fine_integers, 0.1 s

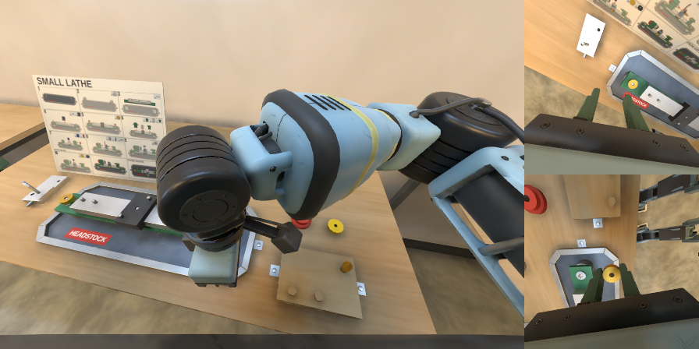R 302 53 120, 0 1 -100, -100 1 0, 28. L 469 579 190, 1 0 -100, 12 -99 1, 42. Base. Head 0 46. Camera 198 0 442, 69 0 -72, 0 -100 0
30191,5326,11982,-22097,22303,82,2844,46875,57933,18973,31305,1930,123,4208,0,0,0,6,8084

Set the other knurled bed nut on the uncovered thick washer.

30187,5325,11983,-22099,22306,80,0,46870,57974,18947,31302,1930,118,4208,854,-79,118,-1,8085
